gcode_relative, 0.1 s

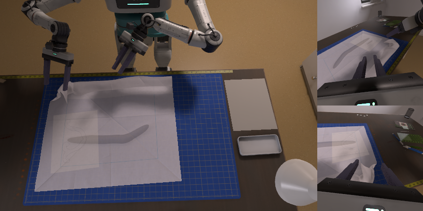R 489 -401 1002, 70 -26 -67, -35 -94 0, 88. L 437 -104 1043, 65 -58 -50, -67 -75 0, 27. Camera 998 71 1947, -38 1 -92, 3 100 0

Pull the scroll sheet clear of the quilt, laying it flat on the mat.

T1 G91 G1 X0.0 Y-0.1 Z-3.9
